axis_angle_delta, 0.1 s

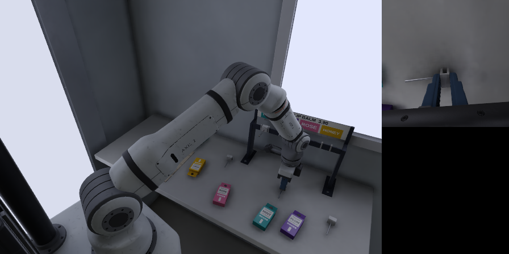R 654 -168 847, 0 0 -100, 98 20 0, 14. Base. Camera -60 -382 1594, 58 58 -57, 69 -72 -4

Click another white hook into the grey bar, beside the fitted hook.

position: -0.1 0.0 1.1; gripper: 0.0
base: 0.0 0.0 0.0
